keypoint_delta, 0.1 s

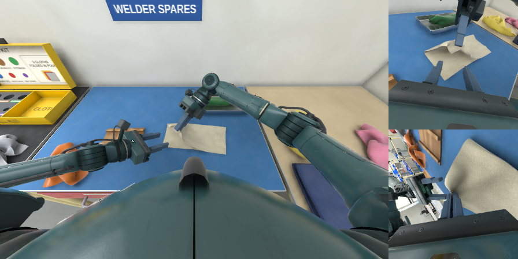R -62 398 324, -61 61 -50, 48 79 39, 3. L -127 412 275, 68 46 57, 64 0 -77, 49. Base. Head 0 52. Camera 1278, 0 78 62, 100 0 0

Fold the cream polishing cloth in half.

R500500500498496498502503502 L503500505500501499500501499 B500500500
